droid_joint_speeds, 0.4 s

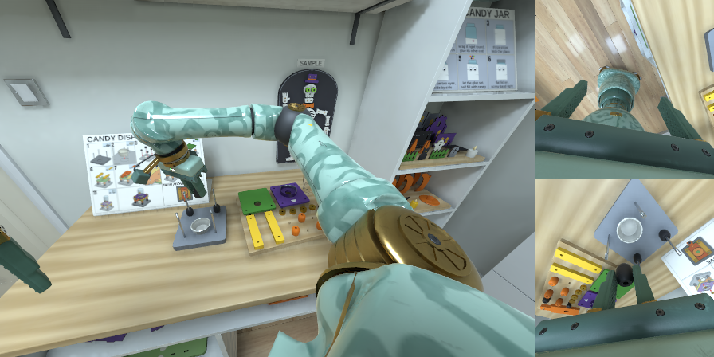R joints 119 50 -101 96 136 -128 -5, 528 -334 180, 1 -28 -96, 100 9 -1, 25. L joints 141 15 -101 98 161 -105 111, 412 18 285, 0 0 -100, 0 -100 0, 110. Torso joints 262. Base. Head -60 32. Camera 144 -78 478, 43 -73 -53, -86 -51 0

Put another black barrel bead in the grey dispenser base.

[-0.18, -0.22, 0.01, -0.11, -0.33, 0.01, -0.13, 0.85, 0.00, 0.00, 0.00, 0.00, 0.00, 0.00, 0.00, 0.00, 0.000, 0.000, 0.000, 0.000, 0.00, 0.00]
